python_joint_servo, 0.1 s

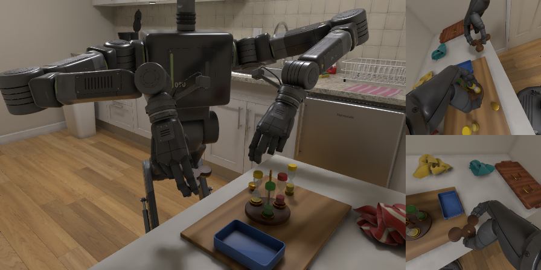R joints 83 46 -80 116 -120 78 -87, 474 -115 146, -11 35 -93, 95 -24 -20, 60, tips 15 9 125, 24 85 125, 7 84 126, -10 42 56, -22 42 51. L joints 118 46 -123 118 98 -34 23, 405 87 149, -20 -11 -97, -68 73 6, 38, tips 14 -20 124, 24 -73 125, 6 -73 125, -10 -40 66, -22 -39 59. Torso joints 277. Base. Camera 1035 -265 463, -89 28 -35, 30 95 0
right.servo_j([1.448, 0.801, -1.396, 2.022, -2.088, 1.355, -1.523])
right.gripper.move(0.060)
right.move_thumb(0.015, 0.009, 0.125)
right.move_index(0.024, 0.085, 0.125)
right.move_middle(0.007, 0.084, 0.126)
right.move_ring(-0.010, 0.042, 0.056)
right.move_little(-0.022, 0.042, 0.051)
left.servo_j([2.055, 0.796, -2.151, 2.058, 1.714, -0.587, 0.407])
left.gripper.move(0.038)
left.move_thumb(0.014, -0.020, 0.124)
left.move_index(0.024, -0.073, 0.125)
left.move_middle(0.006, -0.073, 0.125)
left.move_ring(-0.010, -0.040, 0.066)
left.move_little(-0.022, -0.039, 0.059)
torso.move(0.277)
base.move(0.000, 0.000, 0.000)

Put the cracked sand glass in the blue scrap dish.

right.servo_j([1.442, 0.828, -1.398, 2.020, -2.074, 1.339, -1.560])
right.gripper.move(0.046)
right.move_thumb(0.016, 0.027, 0.123)
right.move_index(0.023, 0.076, 0.125)
right.move_middle(0.007, 0.074, 0.124)
right.move_ring(-0.010, 0.041, 0.057)
right.move_little(-0.021, 0.041, 0.052)
left.servo_j([1.837, 0.784, -1.903, 1.862, 2.002, -0.767, -0.082])
left.move_little(-0.021, -0.039, 0.059)
torso.move(0.279)
